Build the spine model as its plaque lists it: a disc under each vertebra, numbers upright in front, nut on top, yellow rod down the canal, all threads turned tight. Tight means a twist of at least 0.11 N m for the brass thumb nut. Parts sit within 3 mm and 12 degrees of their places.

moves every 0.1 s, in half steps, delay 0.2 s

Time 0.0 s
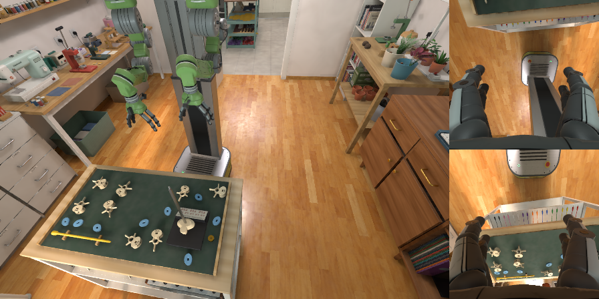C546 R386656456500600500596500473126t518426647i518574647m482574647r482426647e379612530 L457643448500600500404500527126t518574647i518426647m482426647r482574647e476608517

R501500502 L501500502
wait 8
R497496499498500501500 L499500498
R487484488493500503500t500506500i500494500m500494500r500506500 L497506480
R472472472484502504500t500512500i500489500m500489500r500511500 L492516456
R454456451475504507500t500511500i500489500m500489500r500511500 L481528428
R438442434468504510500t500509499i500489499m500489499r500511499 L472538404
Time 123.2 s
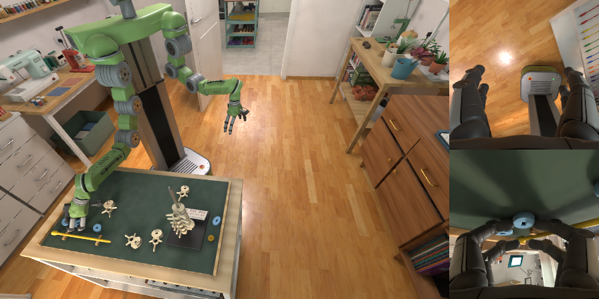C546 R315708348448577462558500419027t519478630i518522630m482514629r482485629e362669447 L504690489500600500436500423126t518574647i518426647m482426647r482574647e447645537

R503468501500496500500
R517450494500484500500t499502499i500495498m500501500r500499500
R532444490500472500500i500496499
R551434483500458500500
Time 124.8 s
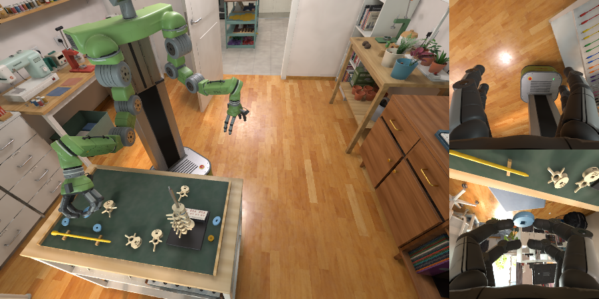C546 R367657335516577438597501526026t519478631i518521631m482512629r482488629e363653433 L504690489500600500436500423126t518574647i518426647m482426647r482574647e447645537

R594424494499448498500i501496499
R595424498499450498500i501496499r500498501
R597424502499450498500t500502499i501497499m500502501
R599428503499450498500
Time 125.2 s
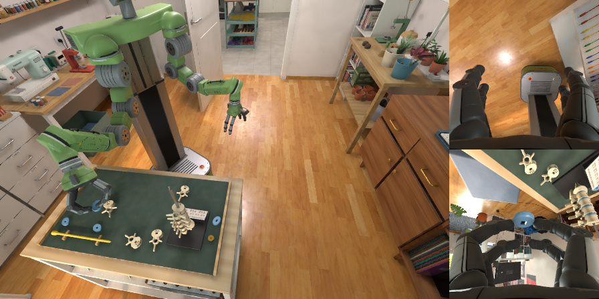C546 R389640333539577449579500561027t518478632i518521631m482514630r482485630e366640422 L504690489500600500436500423126t518574647i518426647m482426647r482574647e447645537

R602430504500452500500i501496498m500501500
R605436507502452499500t500503499i501495498m500499500
R609442510499452498500t500504498i501494498m500498499r500501499
R612454513499454498500t500505498i501494498m500497499r500502499
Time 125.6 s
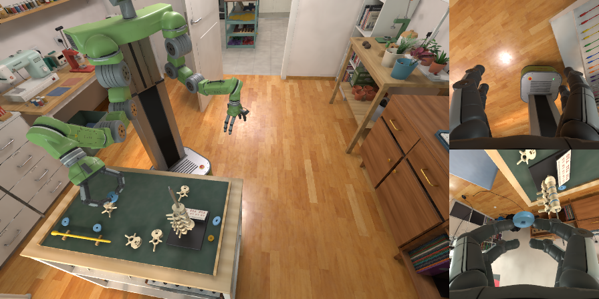C546 R411625333554577467551500586027t518478632i518521631m482516630r482484630e373624412 L504690489500600500436500423126t518574647i518426647m482426647r482574647e447645537

R615466516499456498500
R613482521499460498500i501494497r500502499
R605498522499464498500i501494497
R579506517499472498500
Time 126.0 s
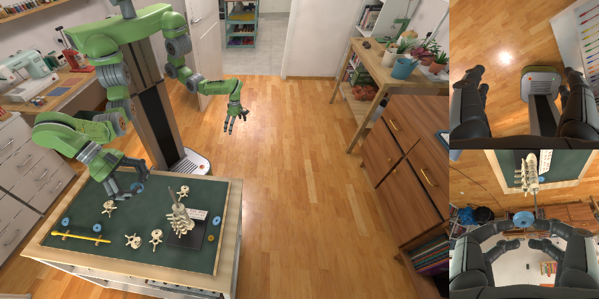C546 R437616337563577489518499598026t518478631i518521631m482513629r482486629e384611405 L504690489500600500436500423126t518574647i518426647m482426647r482574647e447645537

R552506512499482498500t501503498i501495498m500501500r500499500
R523504509
Ri501496499m500502501r500498501
Ri501496499
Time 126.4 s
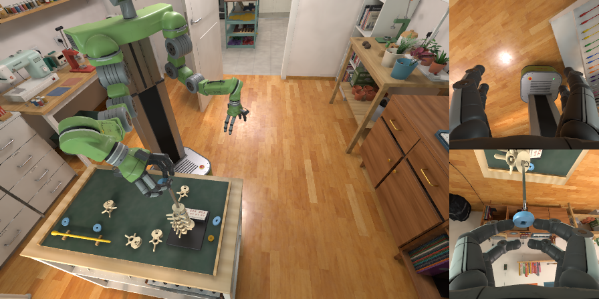C546 R453618340564577501499499600027t518478631i518521631m482513629r482486629e391608403 L504690489500600500436500423126t518574647i518426647m482426647r482574647e446645537

Rm500501500
Ri501495498
Ri501495498
Ri501494498m500499500r500501500
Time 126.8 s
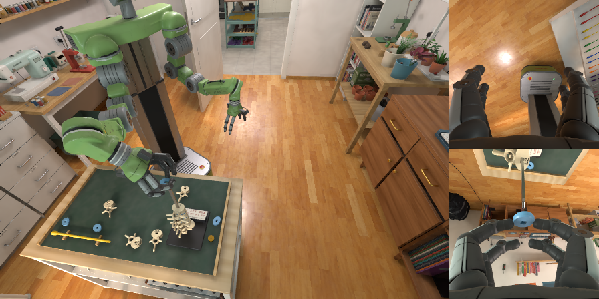C546 R453618340565576501500499600027t519478631i518521631m482515630r482485630e391608403 L504690489500600500436500423126t518574647i518426647m482426647r482574647e447645537

Rt499504499i501494498
Ri501494498
Ri501494498
R500500504i501494498
R500508504499496496500i501495498
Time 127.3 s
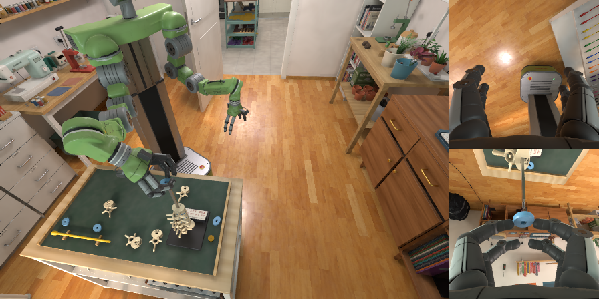C546 R453618340565576501500499600027t518478631i518521631m482514630r482486630e391608403 L504690489500600500436500423126t518574647i518426647m482426647r482574647e447645537

R500518506500494494500i501495498r500499500
R500526504500496494500t501503498i501495498m500501500
R500530504i501496498
R500530504i501496498r500499500
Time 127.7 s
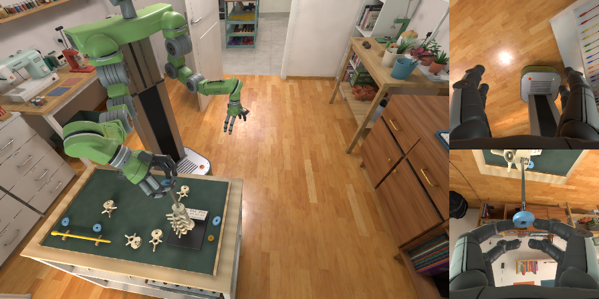C546 R453621340567574502497499600027t518478632i518521631m482514630r482486630e390612404 L504690489500600500436500423126t518574647i518426647m482426647r482574647e447645537

R500532504t500503499i501496498
R500540504i501494498m500499500r500501500
R500550504t500504499i501494498
R499560503i501494498
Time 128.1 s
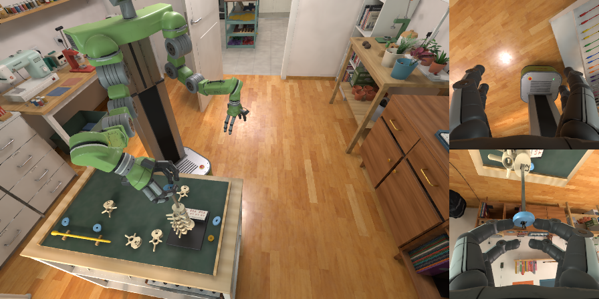C546 R453630341567574502497499600027t519478631i518521631m482515630r482485630e389618405 L504690489500600500436500423126t518574647i518426647m482426647r482574647e447645537

R499568503i501495498
R500572504i501495498
R500568504i501495498
R500558504i501495498
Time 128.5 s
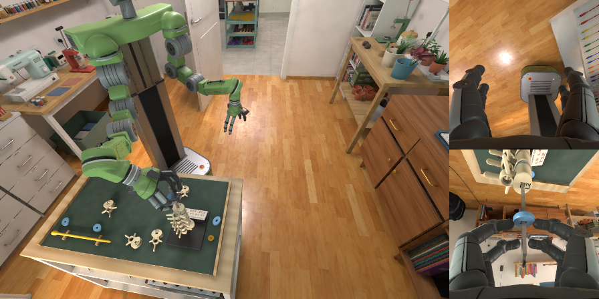C546 R453642340567574502497499600027t519478632i518521631m482514630r482486630e388627407 L504690489500600500436500423126t518574647i518426647m482426647r482574647e447645537

R499542503t499503498i501495498m500501500r500499500
R500522504i501496498
R500506504i501496498
Ri501496499
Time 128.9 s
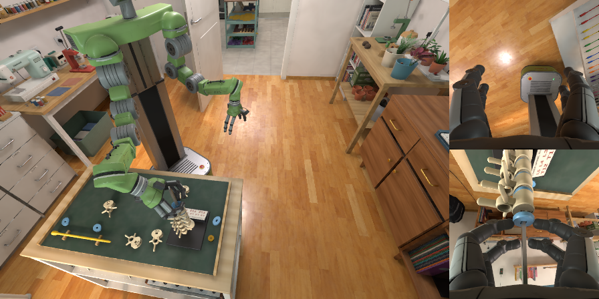C546 R453654340567574502497499600027t518478631i518521631m482514630r482485630e388633409 L504690489500600500436500423126t518574647i518426647m482426647r482574647e447645537

Rt500504498i501495498m500499499r500501499
Ri501495498
Ri501495498
Ri501495498
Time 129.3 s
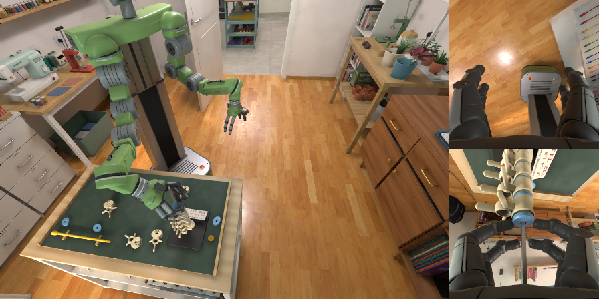C546 R453655341567574502497500600027t518478631i518521631m482514629r482485629e388633409 L504690489500600500436500423126t518574647i518426647m482426647r482574647e447645537

R500496504
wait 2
Rt500503499i501496499
R500500504t500501500i500499500
Rt500499500i500501500m500501500r500499500
Rt500499500i500501500m500502500r500498500
